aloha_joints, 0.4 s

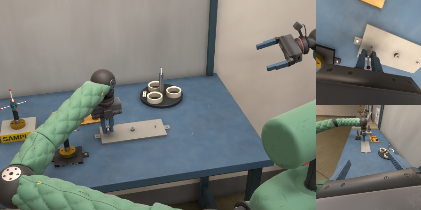R joints 50 38 -4 112 -74 83 -35, 710 -254 1141, 22 93 -28, 95 -15 26, 110. L joints 93 55 -84 101 -87 97 46, 790 338 903, 0 -1 -100, 0 -100 1, 17. Torso joints 480. Camera -530 570 1863, 80 -26 -54, -32 -95 -1
[1.621, 0.968, -1.470, 1.760, -1.520, 1.692, 0.801, 0.15, 0.866, 0.661, -0.077, 1.958, -1.292, 1.449, -0.614, 1.00, 0.480]

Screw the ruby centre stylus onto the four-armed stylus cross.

[1.672, 0.986, -1.471, 1.754, -1.487, 1.734, 1.019, 0.00, 0.866, 0.661, -0.077, 1.958, -1.292, 1.450, -0.614, 1.00, 0.479]
